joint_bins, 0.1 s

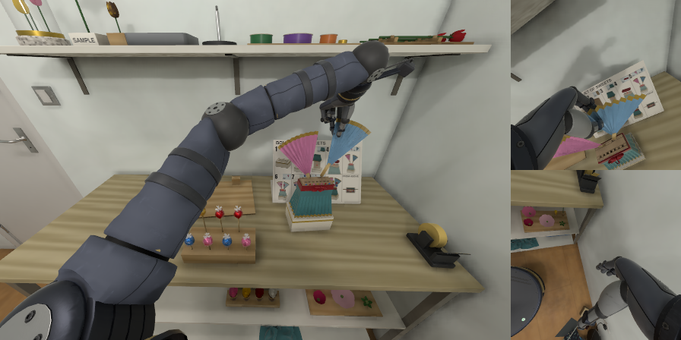R joints -49 84 63 131 86 -96 50, 331 -380 166, -41 11 -91, 88 -24 -42, 96, tips 15 -12 123, 21 106 124, 4 106 125, -13 107 122, -28 104 102. L joints 113 15 -86 57 64 -94 78, 705 128 390, 15 -8 -98, -79 -61 -7, 1, tips 15 -38 125, 24 -54 126, 6 -54 126, -10 -43 56, -22 -41 51. Torso joints 633. Base. Head 34 32. Camera 125 50 568, 71 48 -52, 56 -83 0

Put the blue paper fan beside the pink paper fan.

128 128 128 128 128 128 128 255 128 128 128 128 128 128 128 128 128 128 128 128 128 128 128 127 129 128 129 128 128 129 0 128 128 128 128 128 128 128 128 128 128 128 128 128 128 128 128 128 128 128 128 128
